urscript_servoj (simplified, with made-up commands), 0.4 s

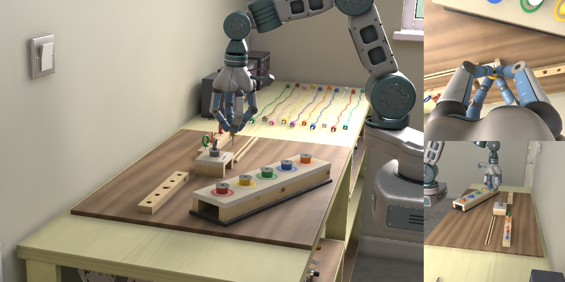R joints 49 -62 17 96 2 66 -19, 554 -39 157, 2 -1 -100, 86 52 1, 11, tips 0 -16 156, 16 0 157, 0 14 157, -14 0 157. Torso joints 568. Base. Camera 112 1625 614, 27 -92 -28, -96 -29 3
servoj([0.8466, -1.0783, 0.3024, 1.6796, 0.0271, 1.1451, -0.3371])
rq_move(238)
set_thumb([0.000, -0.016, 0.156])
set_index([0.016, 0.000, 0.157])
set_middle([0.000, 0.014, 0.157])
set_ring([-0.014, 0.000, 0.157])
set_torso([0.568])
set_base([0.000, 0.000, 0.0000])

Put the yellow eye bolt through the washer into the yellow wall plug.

servoj([0.7341, -1.1901, 0.2136, 1.7894, 0.0129, 1.1372, -0.0116])
rq_move(255)
set_thumb([0.000, -0.009, 0.154])
set_index([0.005, 0.000, 0.152])
set_middle([0.000, 0.004, 0.151])
set_ring([-0.004, 0.000, 0.151])
